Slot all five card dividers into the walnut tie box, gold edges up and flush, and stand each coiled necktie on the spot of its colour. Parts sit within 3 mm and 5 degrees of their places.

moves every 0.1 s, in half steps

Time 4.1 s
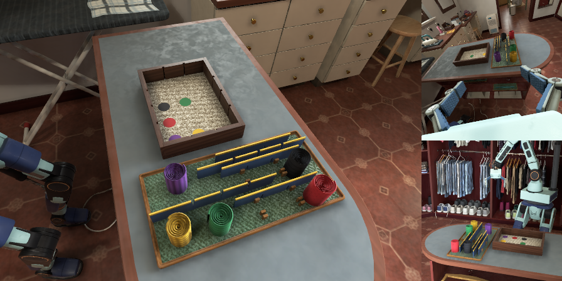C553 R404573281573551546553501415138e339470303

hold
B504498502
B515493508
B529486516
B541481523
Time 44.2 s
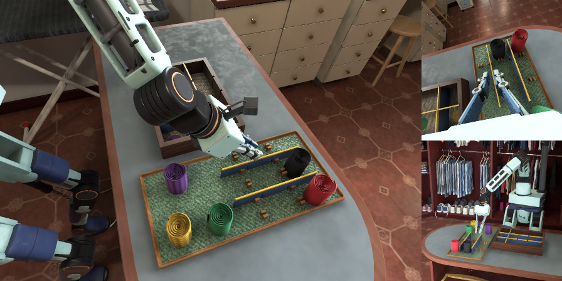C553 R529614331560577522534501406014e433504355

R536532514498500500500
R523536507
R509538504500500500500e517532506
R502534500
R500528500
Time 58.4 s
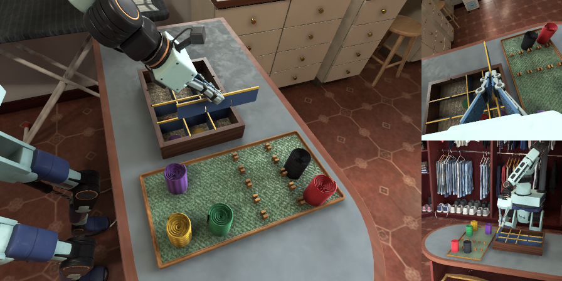C553 R505602364562576522533500406002e403488374

R437502589e434484525
R436502591e432486523
R436502591e432490523
R437502589
R439510588
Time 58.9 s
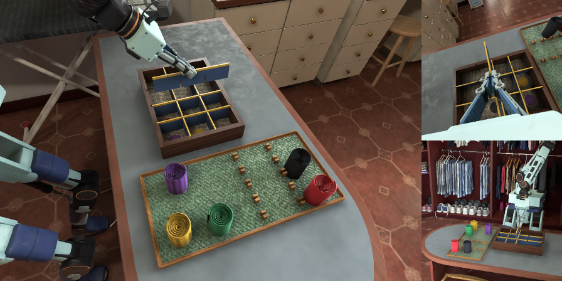C553 R487602389561576522534500406002e384485380

R447522577
R466536548
R486542520
R497530504
R500512500
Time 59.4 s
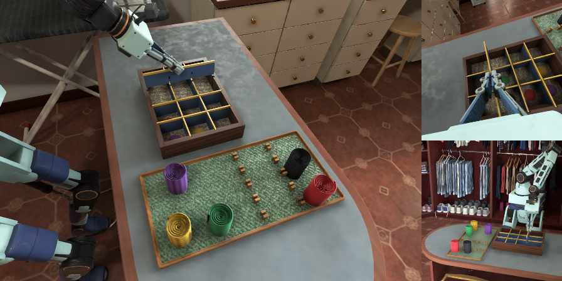C553 R479610400561576522534501406002e377493391

hold
hold
hold
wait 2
R500504500
R502508500
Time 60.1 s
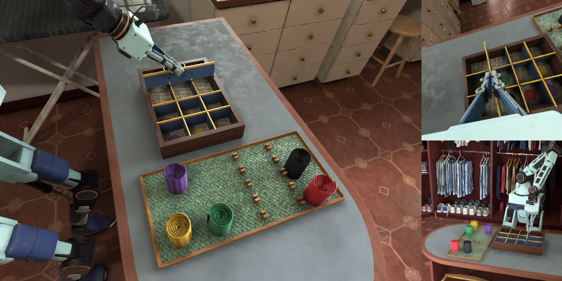C553 R479611400561576522534501406002e377493391

R502510502
R500510502
R500510500
R500510498
R500512500
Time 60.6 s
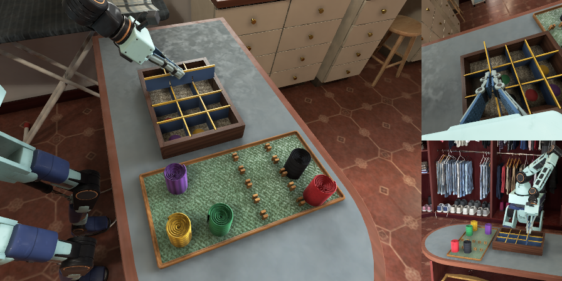C553 R479614400561576522534501406002e377496393

R500512500
R500510500
R500510500
R500510500
R500510500
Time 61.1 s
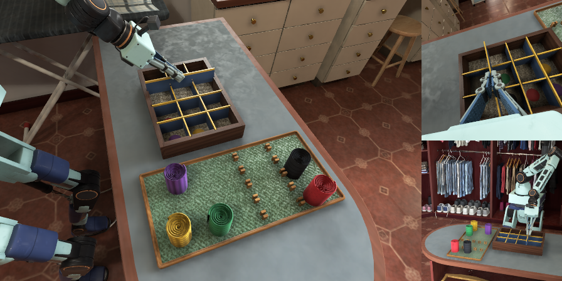C553 R479617400561576523534501406002e378499396

R500512500
R500512500
R500510500
R500510500
R500512500
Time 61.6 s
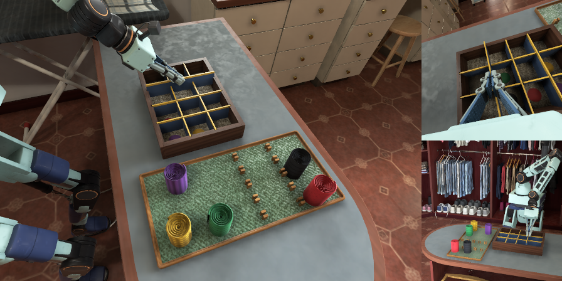C553 R479620400561576523534501406002e378502398

R500512500
R500510500
R500510500
R500510500
R500512500
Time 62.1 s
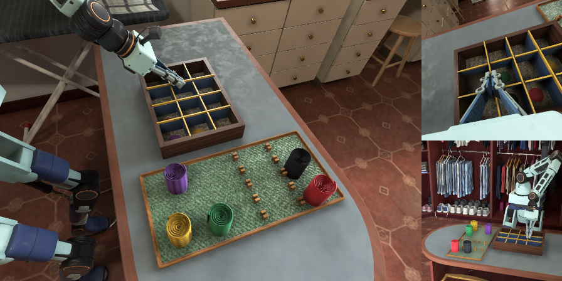C553 R479623400561576523534501406002e379506400

R500512500
R500510500
R500508500
hold
hold
R500500500
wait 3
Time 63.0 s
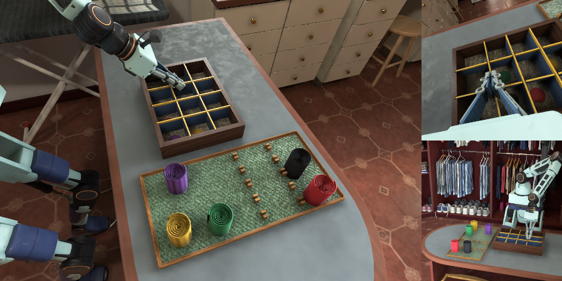C553 R479625400561576523534501406002e379508402

R500500500500500500514
R500500500500500500508
hold
hold
hold
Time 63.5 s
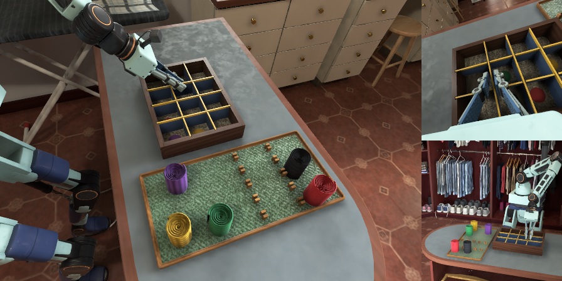C553 R479625400561576523534501406014e379508402

hold
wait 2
R500476500
R501450496
R512428482500504500500
R531422468500508500540
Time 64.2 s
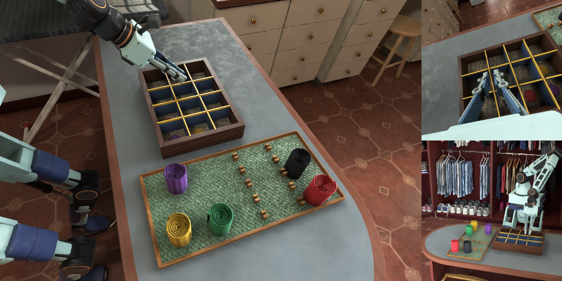C553 R481613398562576521532501405014e378498395

R552446445500512498540
R569476431500516498540
R577494422500518498540
R576500420500518498540
R574500419500518498540
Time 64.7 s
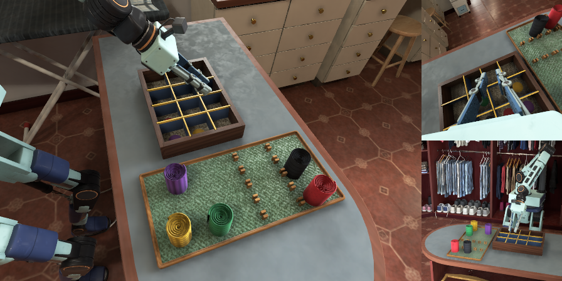C553 R501608378565575512517501401032e393493385

R575500422500518498540
R576500420500518498532
R576502420501518496500
R576500420499518496500e560524476
R575500422498518498500e560520467
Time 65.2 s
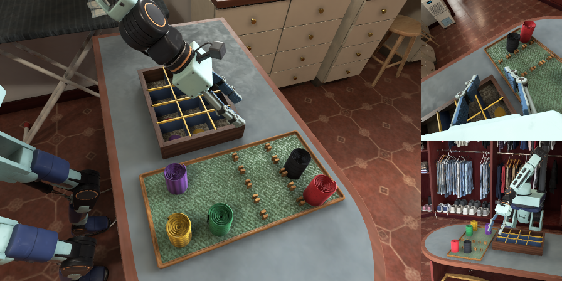C553 R522608356568573500500500400070e411497377

R576500420500520498500
R573502421500518498500
R573502421498518498500
R575502422498518498500
R575502422500518498500
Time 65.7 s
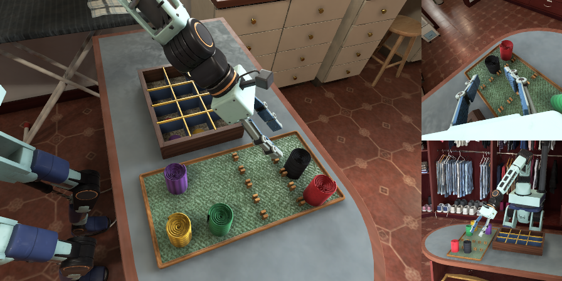C553 R543609334568572487482500402070e428500359

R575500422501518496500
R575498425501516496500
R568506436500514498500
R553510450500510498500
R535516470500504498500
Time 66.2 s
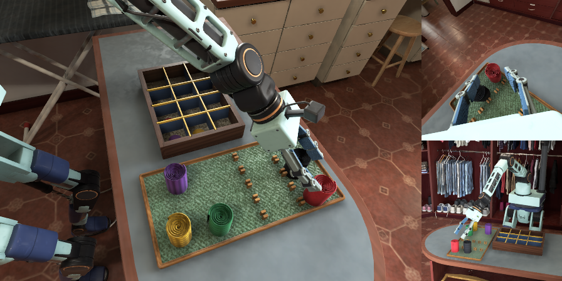C553 R560610315567571478468500405070e442508330

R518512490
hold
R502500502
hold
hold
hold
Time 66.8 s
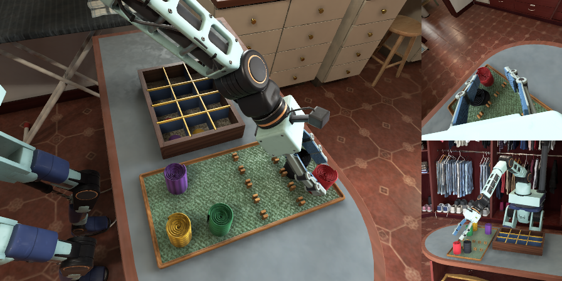C553 R562611315567571478469500405070e443511329

R507500516
R512498529500502500500
R514498533
R512500529
R509500518
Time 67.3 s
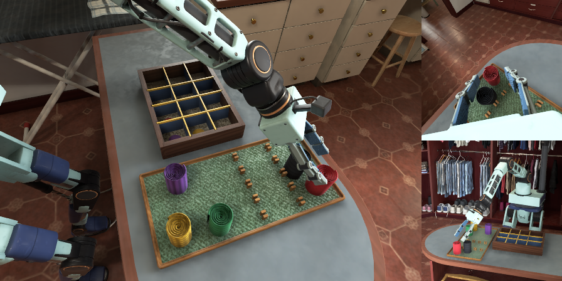C553 R564611321567571477468500405070e444514331

hold
R500500502
hold
hold
hold
R513506495
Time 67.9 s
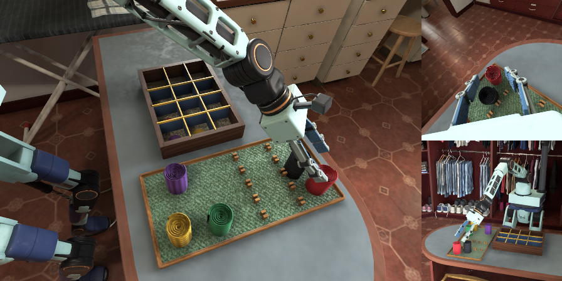C553 R565611322567571478468500405070e445514331

R524514491
R524524491
R518528493
R511530498
R504528499
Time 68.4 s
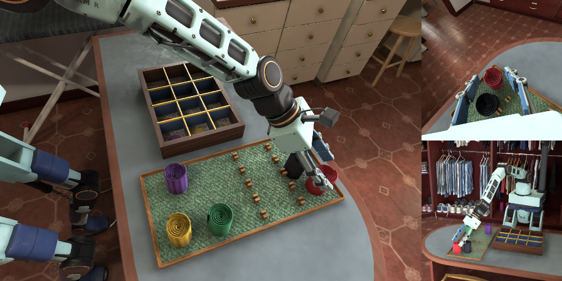C553 R570618320567571477468500405070e448523328

R500516500
hold
hold
hold
R500500500500500500472
hold
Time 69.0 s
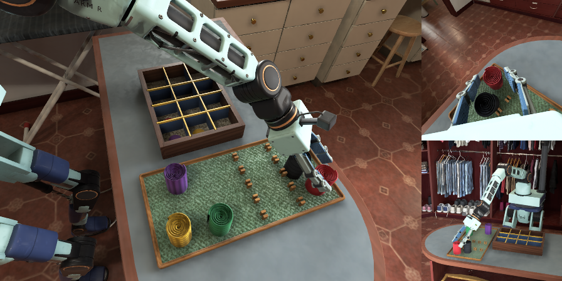C553 R570619320567571478468500405063e449524329

hold
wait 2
R500500500
hold
hold
R500476500
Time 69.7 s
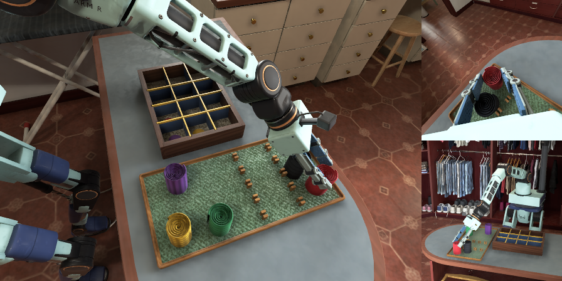C553 R570619320567571477468500405051e449524329

R500450500
R500422500
R496410501
R475414511e467434501
R450434524
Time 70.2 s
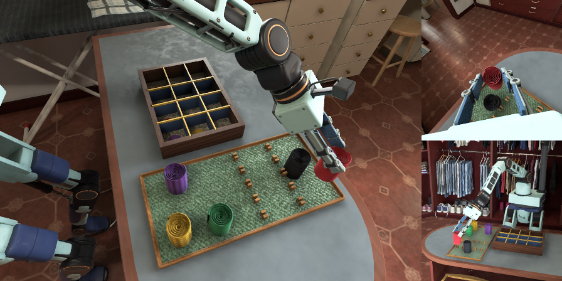C553 R568600321567571478468501405051e443511326

R431462539
R415486546500502500500
R406500548500504502500
R406502548500504502500
R408502549
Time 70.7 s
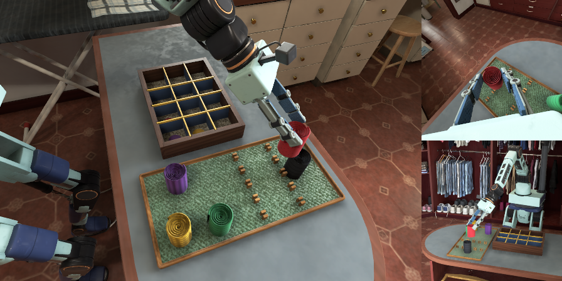C553 R545595334567570477467501406051e428493341

R408502549500504502500
R406504548
R407504546
R409504547498504502500
R406504548
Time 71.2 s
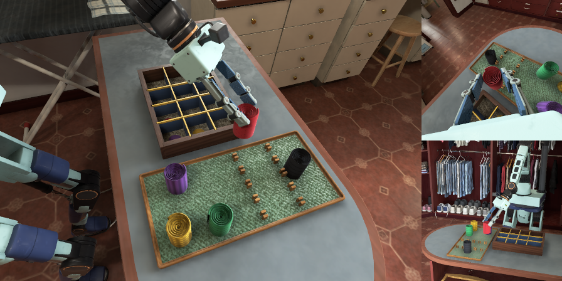C553 R519595347566571476465501406051e413483352

R408504549
R408502549500502500500
R408502549
R408504549500504502500
R406504548
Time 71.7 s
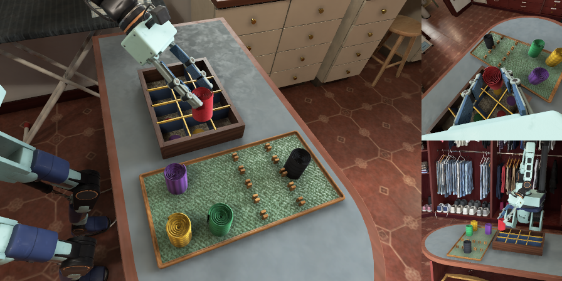C553 R494596360566571475463501407051e400477355

R408506549
R413512547500502500500
R422522541
R452536527500502502500
R477542514
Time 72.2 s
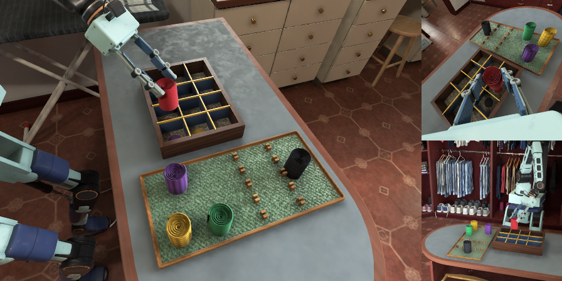C553 R473600371565571473462501408051e393476360

R495532505
R500514502
R500504500
hold
hold
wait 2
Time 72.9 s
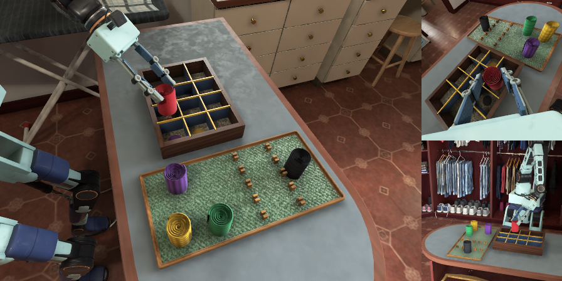C553 R472605372565571473461501408051e395478363

R500520500
R500542500
R500556500
R500554500
R498544500
